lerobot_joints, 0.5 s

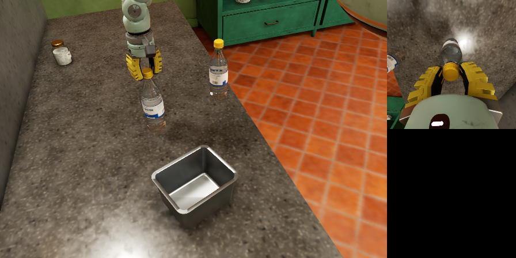R joints -36 27 -25 0 -7 -28 67, 382 444 983, 1 0 -100, -32 95 0, 31. Torso joints 731. Camera -350 483 1420, 71 -16 -68, -27 -96 -5
{"j1.pos": -35.9, "j2.pos": 27.2, "j3.pos": -24.6, "j4.pos": -0.4, "j5.pos": -6.9, "j6.pos": -27.6, "j7.pos": 66.9, "grip.pos": 36, "t1.pos": 730.6}

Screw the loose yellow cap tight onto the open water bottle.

{"j1.pos": -35.6, "j2.pos": 27.0, "j3.pos": -24.8, "j4.pos": -0.3, "j5.pos": -7.4, "j6.pos": -27.6, "j7.pos": 70.5, "grip.pos": 4, "t1.pos": 730.5}
